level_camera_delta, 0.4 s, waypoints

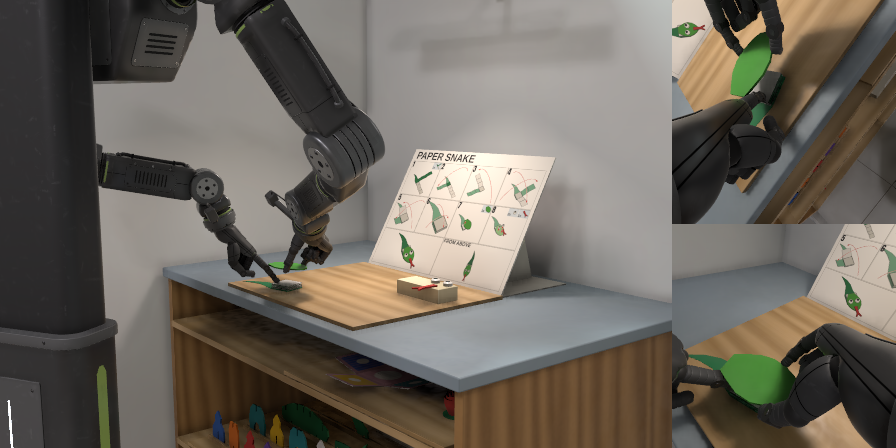R -83 320 1616, -43 85 29, 54 -1 84, 30, tips 13 10 105, 13 69 105, 5 36 57, -8 35 50, -18 34 46. L -210 356 1621, -25 96 -10, -91 -26 -33, 0, tips 22 -70 73, 23 -123 78, 4 -34 53, -8 -32 49, -20 -31 45. Base. Camera 381, 0 15 99, 100 1 0

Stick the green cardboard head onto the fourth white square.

R510512495500505500484t500508499i500493499m500500502r500500501l500499502 L493479509495506515500t500500500i499502503m500500500r500500500l500500500 B500500500
